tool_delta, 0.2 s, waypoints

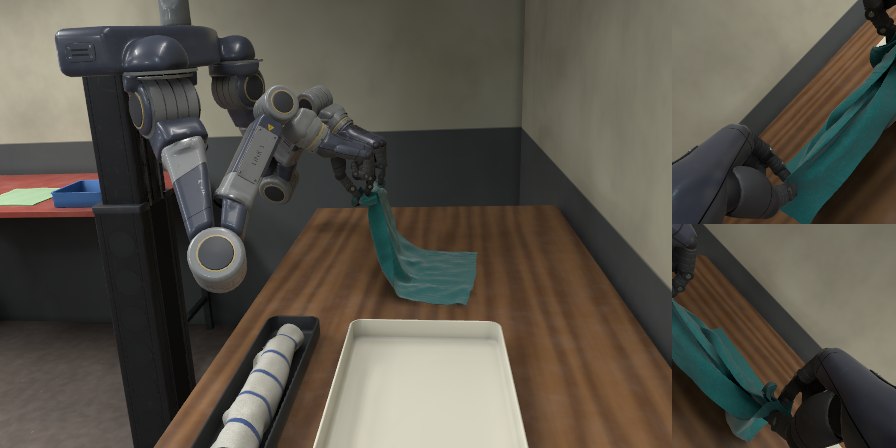R 36 287 1177, 22 98 4, 96 -22 18, 0, tips 17 39 123, 16 55 124, 7 45 62, -10 43 56, -22 42 51. L 72 313 1400, 19 98 -10, -86 22 46, 0, tips 16 -44 124, 16 -60 125, 7 -45 63, -10 -43 56, -22 -42 51. Base. Camera 1351, -2 28 96, 100 6 0

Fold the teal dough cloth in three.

R508473523504500498500t500512495i502488495m500500501r500499500l500500500 L507525521495501503501t501485494i503517493m500500501r500500500l501500500 B500500500
